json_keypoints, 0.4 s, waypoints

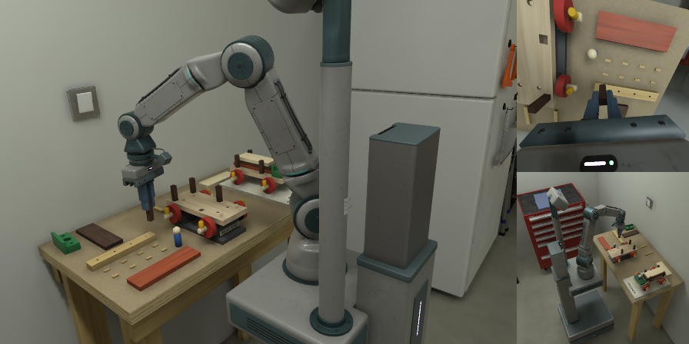R 474 191 126, 0 0 -100, -26 97 0, 13. Base. Camera -415 743 575, 62 -71 -35, -76 -64 -5
{"arm": {"points": [474.0, 190.8, 246.5, 478.6, 175.6, 126.4, 470.1, 207.2, 126.5]}, "base": [0.0, 0.0, 0.000]}

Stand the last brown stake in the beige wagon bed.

{"arm": {"points": [424.6, 109.8, 260.6, 425.4, 99.6, 140.6, 423.6, 119.5, 140.6]}}
